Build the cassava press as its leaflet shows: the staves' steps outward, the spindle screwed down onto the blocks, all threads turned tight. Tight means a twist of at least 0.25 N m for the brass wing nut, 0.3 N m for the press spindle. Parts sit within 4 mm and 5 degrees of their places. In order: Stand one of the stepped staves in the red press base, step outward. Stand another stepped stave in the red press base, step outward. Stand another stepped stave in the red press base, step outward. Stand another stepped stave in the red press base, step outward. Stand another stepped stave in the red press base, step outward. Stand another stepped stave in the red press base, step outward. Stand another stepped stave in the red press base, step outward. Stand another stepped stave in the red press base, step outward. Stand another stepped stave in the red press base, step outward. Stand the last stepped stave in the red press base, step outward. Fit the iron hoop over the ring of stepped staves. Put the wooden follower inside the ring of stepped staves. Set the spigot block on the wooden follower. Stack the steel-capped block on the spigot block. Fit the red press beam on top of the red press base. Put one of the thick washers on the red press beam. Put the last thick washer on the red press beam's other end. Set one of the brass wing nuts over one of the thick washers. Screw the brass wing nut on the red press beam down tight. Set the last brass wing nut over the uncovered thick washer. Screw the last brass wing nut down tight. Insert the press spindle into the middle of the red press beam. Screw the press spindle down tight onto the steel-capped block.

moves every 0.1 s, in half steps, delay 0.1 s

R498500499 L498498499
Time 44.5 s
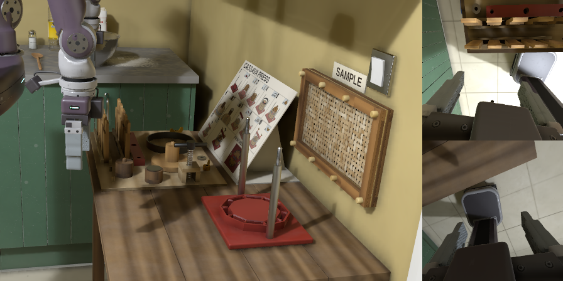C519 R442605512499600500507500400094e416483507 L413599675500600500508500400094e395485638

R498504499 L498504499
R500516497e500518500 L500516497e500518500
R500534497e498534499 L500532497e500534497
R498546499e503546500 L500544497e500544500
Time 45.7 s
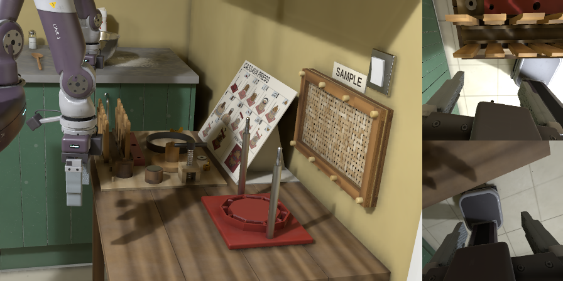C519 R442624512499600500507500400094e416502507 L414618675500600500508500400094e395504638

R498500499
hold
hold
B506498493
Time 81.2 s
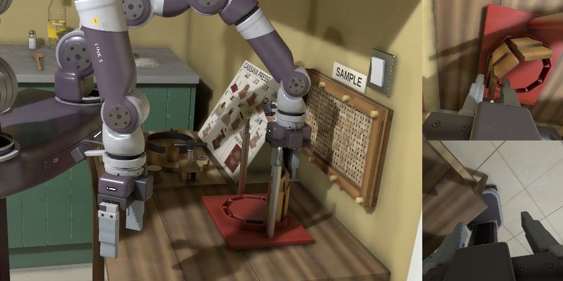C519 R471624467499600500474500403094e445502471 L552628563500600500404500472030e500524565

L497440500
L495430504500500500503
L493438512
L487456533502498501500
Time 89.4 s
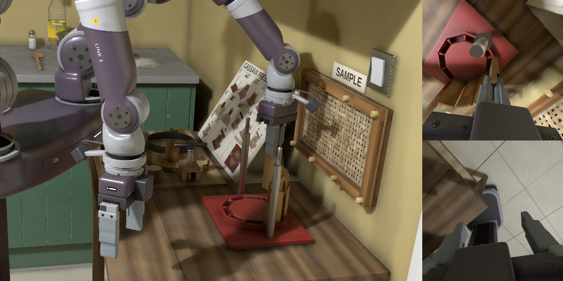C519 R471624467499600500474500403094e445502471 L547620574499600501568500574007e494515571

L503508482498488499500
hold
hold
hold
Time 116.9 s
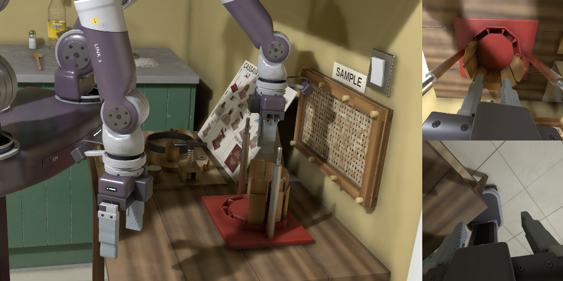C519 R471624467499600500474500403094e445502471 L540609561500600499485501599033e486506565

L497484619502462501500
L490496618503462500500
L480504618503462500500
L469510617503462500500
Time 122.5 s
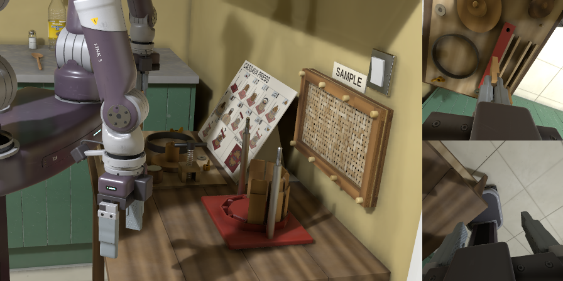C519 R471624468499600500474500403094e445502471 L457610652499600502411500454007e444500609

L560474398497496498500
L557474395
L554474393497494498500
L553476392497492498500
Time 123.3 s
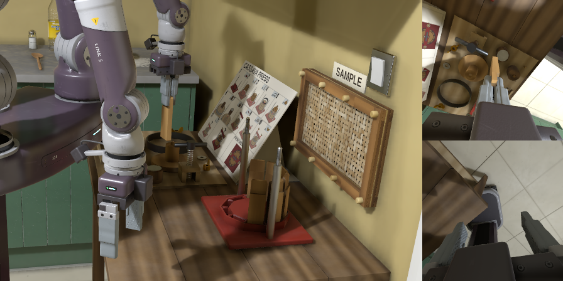C519 R471624467499600500474500403094e445502471 L481601607499600502416500445007e447489580

L541522390497490498500
L542524389497490498500
L541526388
L539526386496500499500
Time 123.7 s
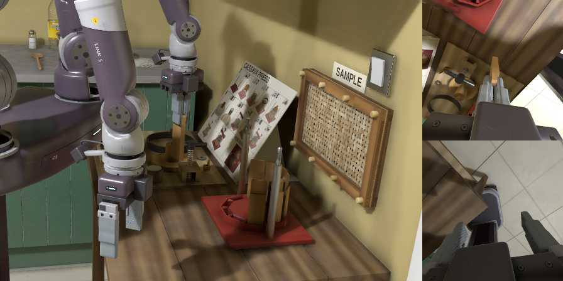C519 R471624467499600500474500403094e445502471 L490607583499600502420501439007e452490573

L541526388496502499500
L541526388
L545526391496494499500
L553524397496484499500
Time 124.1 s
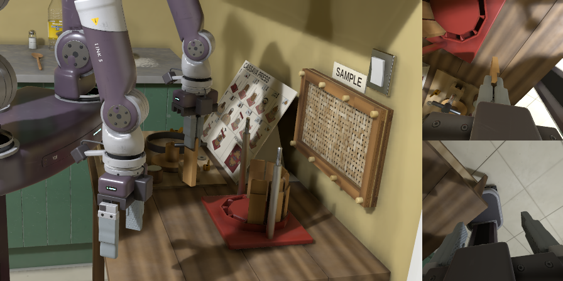C519 R471624467499600500474500403094e445502471 L498613558499600502420501439007e462494564

L575526419496474499500
L591526446497468498500
L591524479497474498500
L581520506497484498500
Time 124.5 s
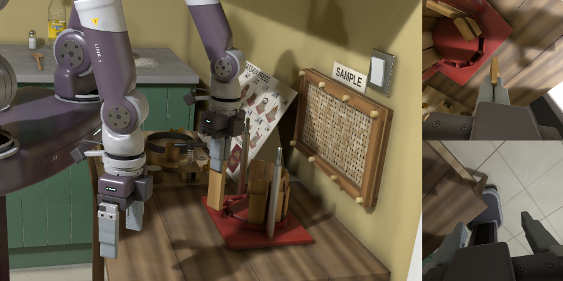C519 R471624467499600500474500403094e445502471 L515618543499600501434500425007e476503554

L558512516500492497500
L533506515
L517502508
hold
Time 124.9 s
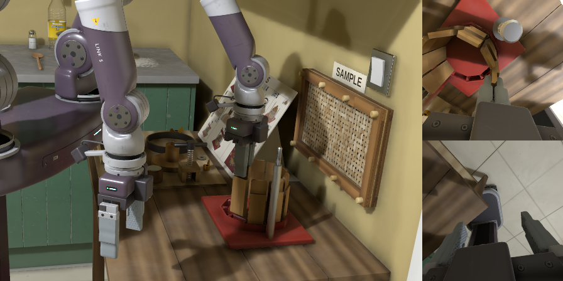C519 R471624467499600500474500403094e445502471 L527621545499600500438500422007e484509555

hold
hold
L497500500500498500500
L496504502
L496506502497498500500
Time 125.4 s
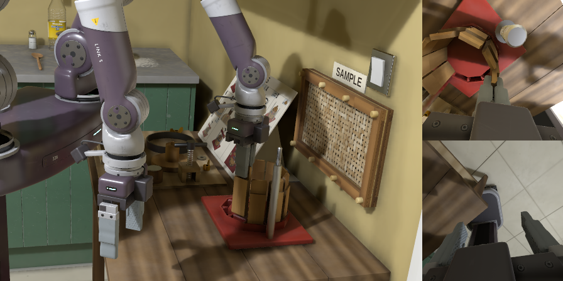C519 R471624467499600500474500403094e445502471 L527622545499600500438500421007e485509555

L497508500
L498508499
L498508499
L497508500
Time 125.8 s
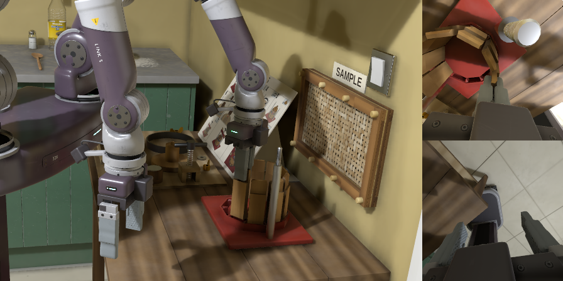C519 R471624467499600500474500403094e445502471 L527624546499600499439499421007e486510555

L497508500
L497508500
L497508500
L498508499
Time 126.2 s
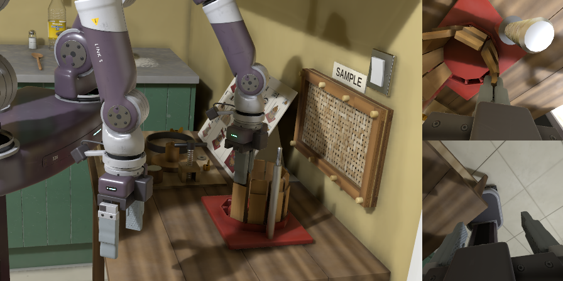C519 R471624467499600500474500403094e445502471 L527626546499600499439499421007e487512555

L498508499
L497508500
L497508500
hold
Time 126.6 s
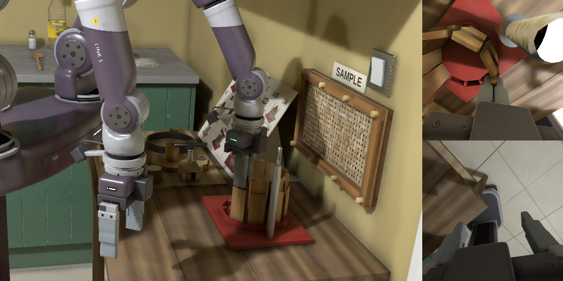C519 R471624467499600500474500403094e445502471 L527628546499600500439499421007e488513555

L498500499
L498500499
hold
hold
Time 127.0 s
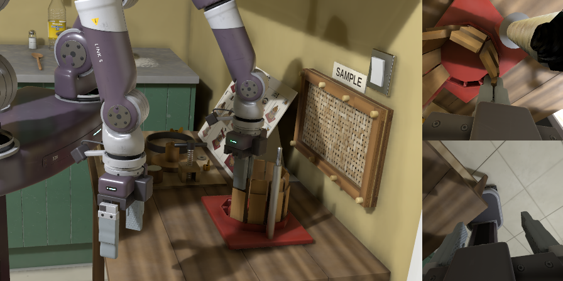C519 R471624467499600500474500403094e445502471 L527629546499600500439499421007e488514555

L498500499500500500523
hold
hold
hold
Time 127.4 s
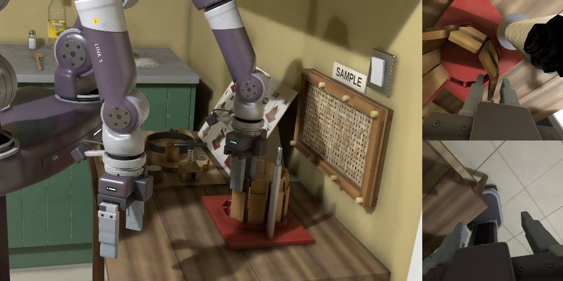C519 R471624467499600500474500403094e445502471 L527629545499600500439499421030e488514554

L499490502
L499476502
L497460500
L496448499
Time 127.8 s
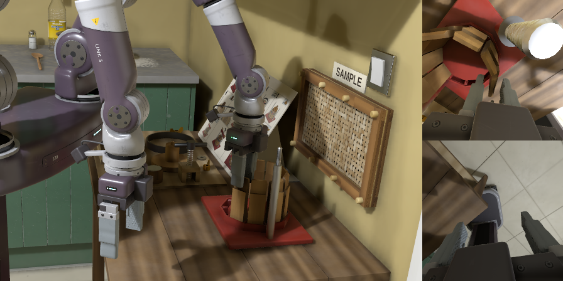C519 R471624467499600500474500403094e445502471 L527626546499600500439499421030e487512555

L494454508500492500503
L490472523500474500500
L483488545500452500500
L478496571500430500500
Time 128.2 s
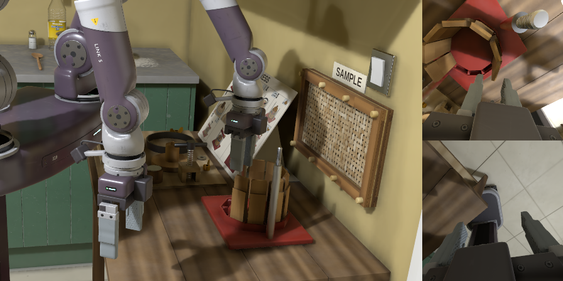C519 R471624467499600500474500403094e445502471 L525618549500600500451499413033e482506557

L472500592500424500500
L471500604500430500500
L471500611502442501500
L473500615502456501500
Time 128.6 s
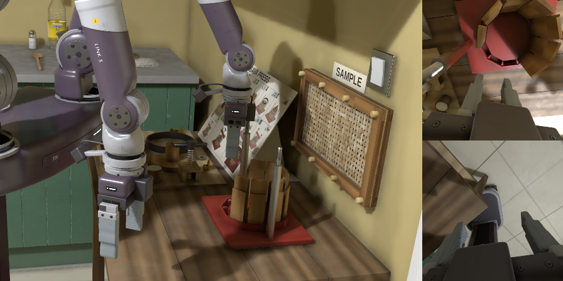C519 R471624467499600500474500403094e445502471 L520618570500600498503498400033e479504568

L471500617502464501500
L469500620503464500500
L462500619504460501500
L454500616503454502500
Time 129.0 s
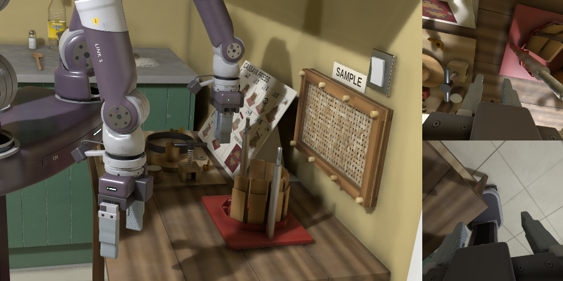C519 R471624467499600500474500403094e445502471 L514618596500600498532498405033e477503581

L448500611502450501500
L440500608503446500500
L431500603504446501500
L422498596503446502500
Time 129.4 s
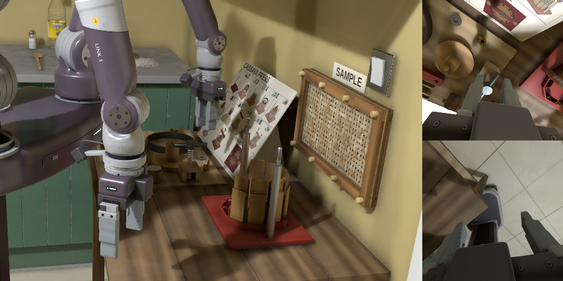C519 R471624468499600500474500403094e445502471 L503619621501600498566498425033e471504595

L414498590502448501500
L407500582502448501500
L402500576503448502500
L397500570503450502500
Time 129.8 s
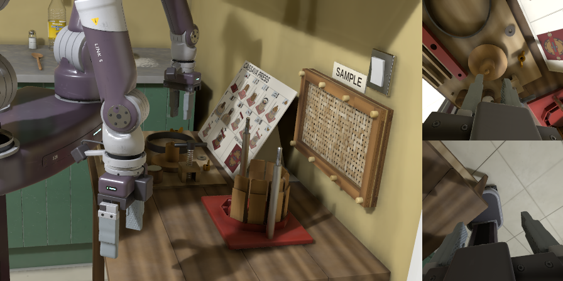C519 R471624468499600500474500403094e445502471 L484619640501600498591498458033e462505606

L393500564503452502500
L391500563503456502500
L391500563502462501500
L391500560500468503500
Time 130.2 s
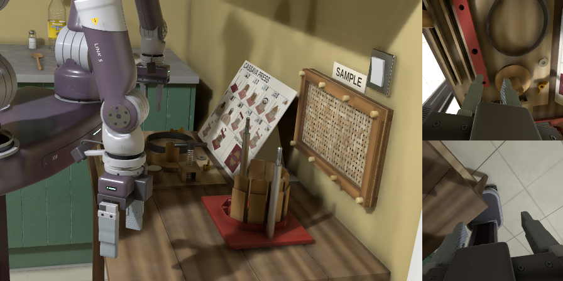C519 R471624468499600500474500403094e445502471 L461619655501600499600499492033e449506614

L389498559502470504500
L391500557503472502500
L398500555502474501500
L410498549500478503500
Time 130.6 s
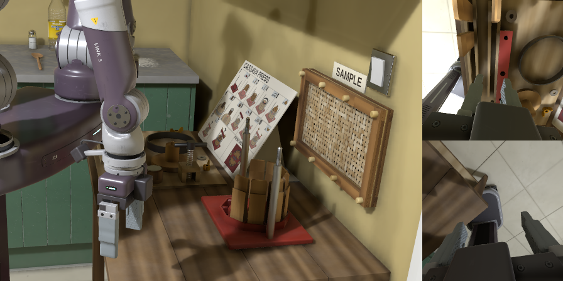C519 R471624468499600500474500403094e445502471 L438619669501600499599499515033e437509621

L428500538500482503500
L452500526503488502500
L475498513503494502500
L491498506
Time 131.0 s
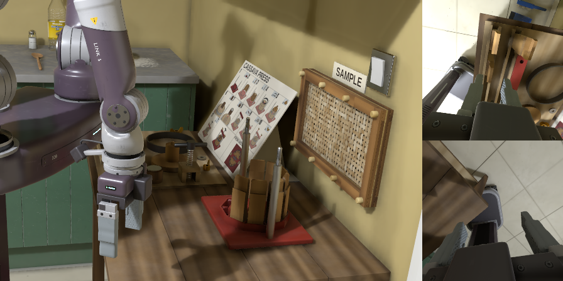C519 R470624468499600500474500403094e445502471 L424620677501600500596499527033e428513626

hold
hold
L500498497
L500504497
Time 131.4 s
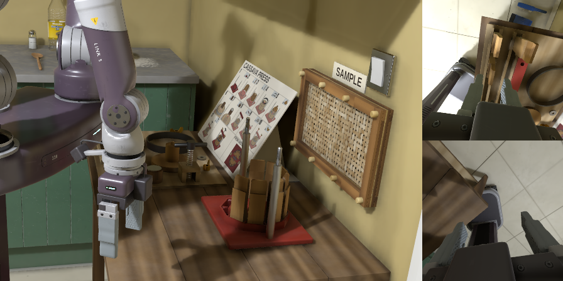C519 R471624468499600500474500403094e445502471 L424620677500600500596500527033e428514627

L498514496
L498526496
L500536497
L500536497500500500500
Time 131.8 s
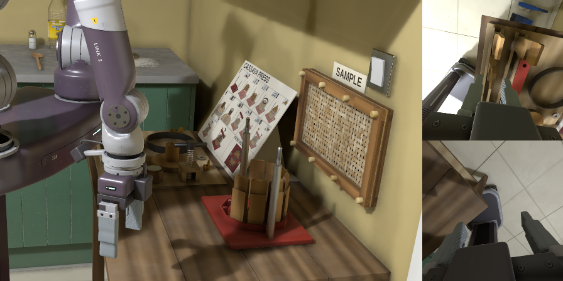C519 R471624468499600500474500403094e445502471 L423624677500600500596500527033e428516628

L500530497
L501518498
L501506498500500500500
L500500497500500500467
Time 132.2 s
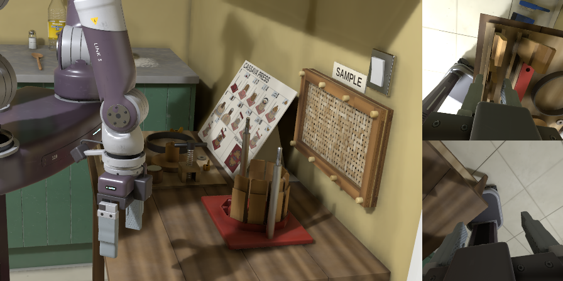C519 R471624468499600500474500403094e445502471 L424630677500600499596500527033e428520631

hold
hold
hold
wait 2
L501490498
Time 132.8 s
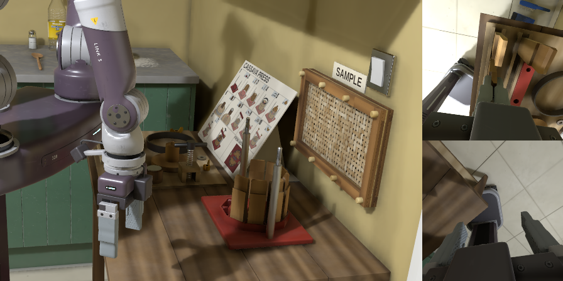C519 R471624468499600500474500403094e445502471 L423630677500600499596500527007e427520631

L501476498
L500456497
L501440496
L516442489500502500500
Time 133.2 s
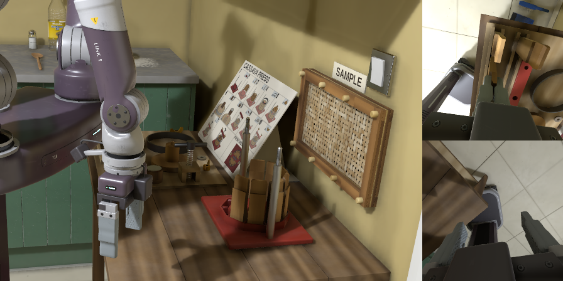C519 R471624468499600500474500403094e445502471 L424625677500600500596500527007e428517629

L541462476500506500500
L569480462500510500500
L594492453498514499500
L607498448498514499500
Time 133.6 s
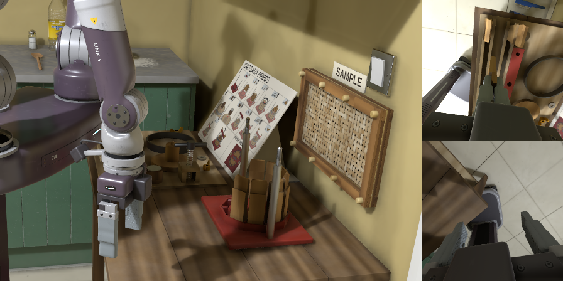C519 R470624468499600500474500403094e445502471 L432617672500600500597500523007e433509622

L613500448498510499500
L616500450498502499500
L620500455500488497500
L620500455500470497500
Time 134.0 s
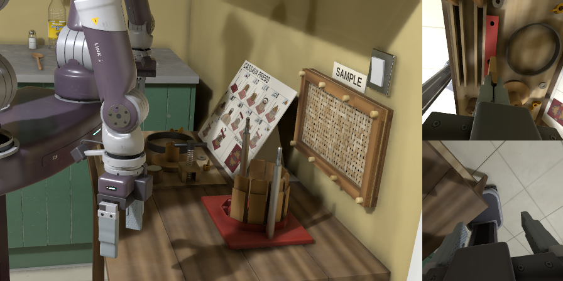C519 R471624468499600500474500403094e445502471 L457617661499600500599501517007e446506616

L615500452500458497500
L607500446500458497500
L595500439500466497500
L588498431500476497500
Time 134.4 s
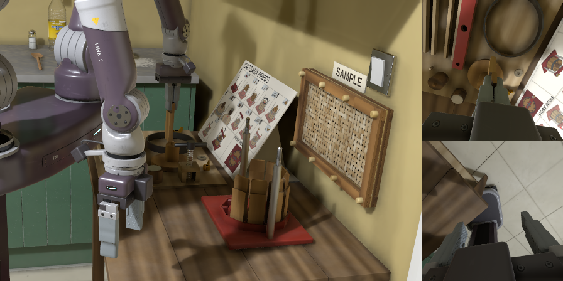C519 R471624468499600500474500403094e445502471 L482617650499600500591501543007e459506611

L587498423500484497500
L587500416498486499500
L584500406498486499500
L575500401500486497500
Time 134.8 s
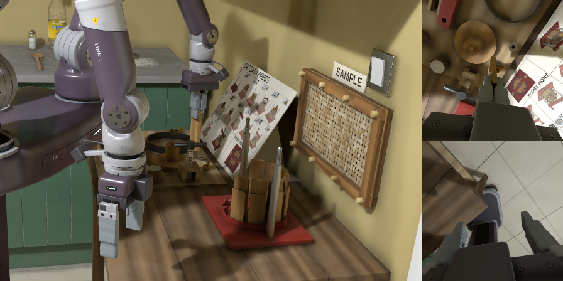C519 R471624468499600500474500403094e445502471 L501617633499600500583501555007e469506602

L559500399500488497500
L544500393497496498500
L533500384497506498500
L524498383498514499500
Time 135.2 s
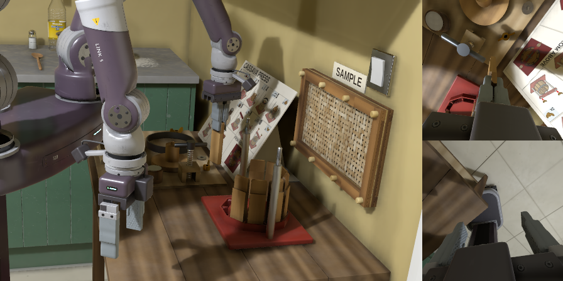C519 R471624468499600500474500403094e445502471 L515618611500600500579500561007e476505590

L519498383497520500500
L515500388497522500500
L513502397498522499500
L510502407497520498500
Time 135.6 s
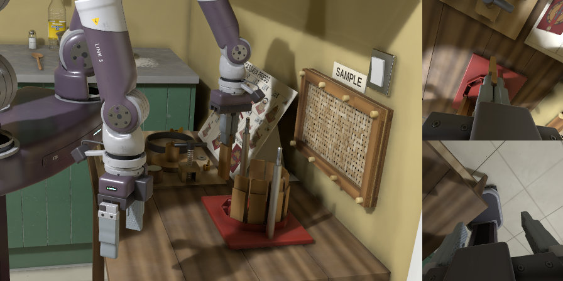C519 R471624467499600500474500403094e445502471 L519618585499600501587500550007e479504577

L507504418496518499500
L507508422497518500500
L505512418500518500500
L504512425498518499500
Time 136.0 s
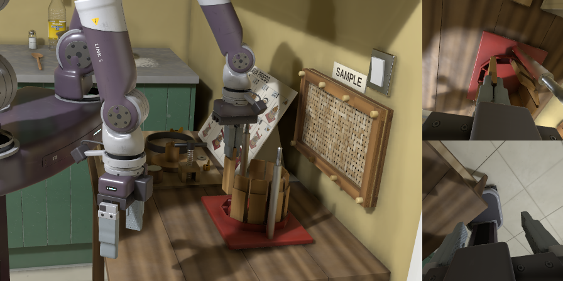C519 R471624467499600500474500403094e445502471 L521619566500600500593500537007e481505567

L501508446497514500500
L499504469497508500500
hold
hold
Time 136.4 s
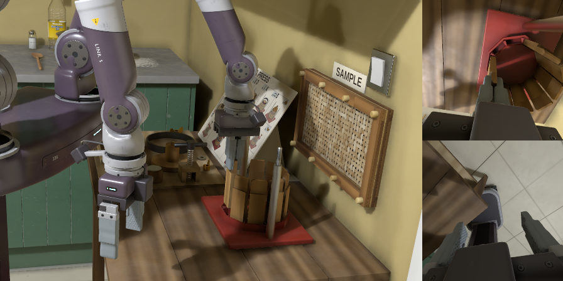C519 R471624467499600500474500403094e445502471 L522621554499600500596501527007e482506560

L497498500
hold
L498500499
L497504500501498498500
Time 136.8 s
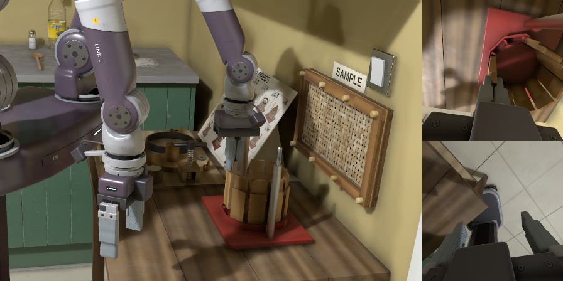C519 R471624467499600500474500403094e445502471 L521621554500600499596501527007e482506560

L497508500
L497508500
L497508500
L497508500
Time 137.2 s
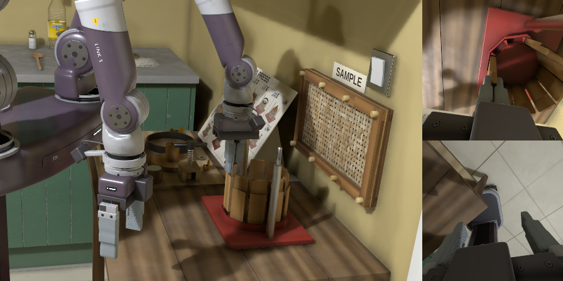C519 R471624467499600500474500403094e445502471 L521623554500600500596500528007e483507560

L498508499
L498508499
L498508499
L497508500
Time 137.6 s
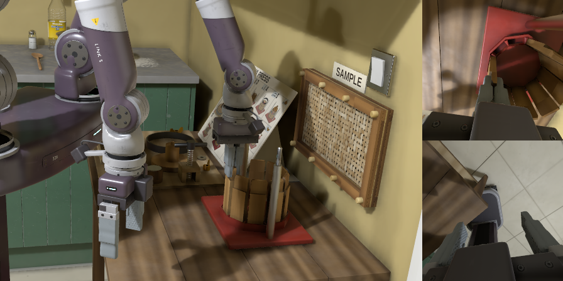C519 R471624467499600500474500403094e445502471 L521626554500600500596500528007e484509560

L497506500
L499506502
L500508500
L498508499
